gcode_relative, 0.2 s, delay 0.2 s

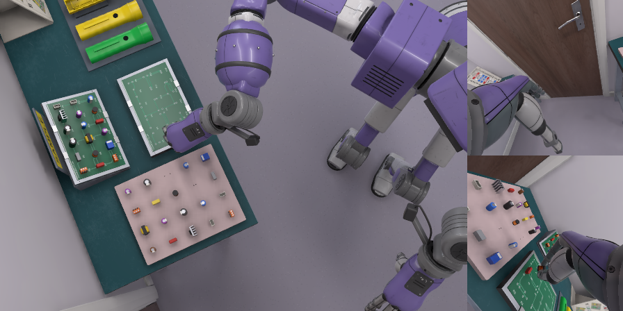R 440 -511 872, -13 -47 -87, 93 -36 5, 2, tips 15 34 125, 16 58 126, 6 44 69, -10 41 62. L 502 20 1020, 0 0 -100, -100 0 0, 96, tips 15 12 123, 21 -106 124, 4 -106 125, -13 -107 122. Base. Camera 638 -261 2048, -18 -9 -98, -53 85 2

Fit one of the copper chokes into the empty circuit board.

T1 G91 G1 X-4.1 Y-13.2 Z-5.0 A-4.8 B1.5 C0.8 S0.6
